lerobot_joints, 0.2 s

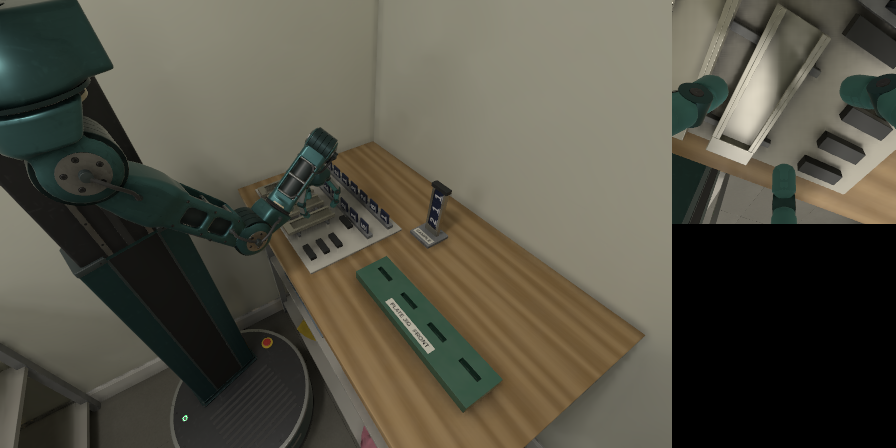R joints -84 29 96 42 -110 122, 54 448 938, 0 0 -100, 96 -29 0, 82, tips 0 -49 152, 43 25 152, -42 24 152. Torso joints 692. Base. Camera 616 -28 1551, -52 51 -69, 73 68 -5
{"j1.pos": -84.4, "j2.pos": 29.0, "j3.pos": 96.4, "j4.pos": 42.1, "j5.pos": -110.0, "j6.pos": 122.0, "grip.pos": 55, "thumb_x.pos": 0.0, "thumb_y.pos": -49.3, "thumb_z.pos": 152.5, "index_x.pos": 42.6, "index_y.pos": 24.6, "index_z.pos": 152.4, "middle_x.pos": -42.3, "middle_y.pos": 24.4, "middle_z.pos": 152.4, "t1.pos": 692.4, "forward.pos": 0.0, "left.pos": 0.0, "turn_left.pos": 0.0}

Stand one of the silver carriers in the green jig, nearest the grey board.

{"j1.pos": -84.3, "j2.pos": 27.7, "j3.pos": 94.7, "j4.pos": 41.5, "j5.pos": -107.6, "j6.pos": 119.8, "grip.pos": 56, "thumb_x.pos": 0.0, "thumb_y.pos": -50.2, "thumb_z.pos": 152.3, "index_x.pos": 42.8, "index_y.pos": 25.1, "index_z.pos": 152.4, "middle_x.pos": -42.5, "middle_y.pos": 24.9, "middle_z.pos": 152.4, "t1.pos": 692.4, "forward.pos": 0.1, "left.pos": 0.0, "turn_left.pos": 0.0}
